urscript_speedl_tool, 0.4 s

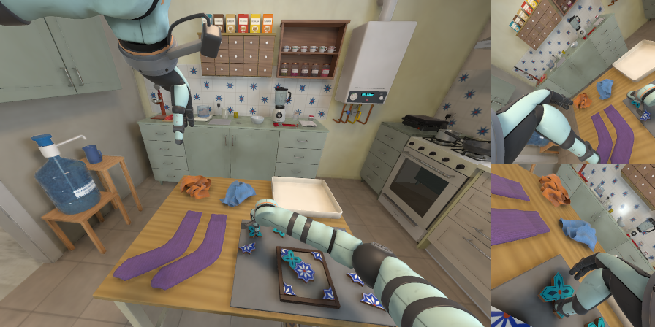R 51 574 484, 0 100 0, -14 0 99, 48, tips 13 9 104, 18 70 105, 3 70 105. L -113 95 301, 0 100 0, 13 0 -99, 81, tips 13 10 103, 18 -89 104, 3 -90 105. Base. Camera 622, 1 48 87, 100 -2 0

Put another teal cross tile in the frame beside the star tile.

speedl(in_tool([-0.002, -0.004, 0.043, 0.00, 0.00, 0.00]), a=5) # right
rq_move(123) # right
set_thumb([0.000, 0.011, 0.000]) # right
set_index([0.000, -0.009, 0.000]) # right
set_middle([0.000, -0.005, 0.000]) # right
speedl(in_tool([0.000, 0.000, 0.000, 0.00, 0.00, 0.00]), a=5) # left
rq_move(0) # left
set_thumb([0.000, 0.000, 0.000]) # left
set_index([0.000, 0.000, 0.000]) # left
set_middle([0.000, 0.000, 0.000]) # left
set_base([0.000, 0.000, 0.000])
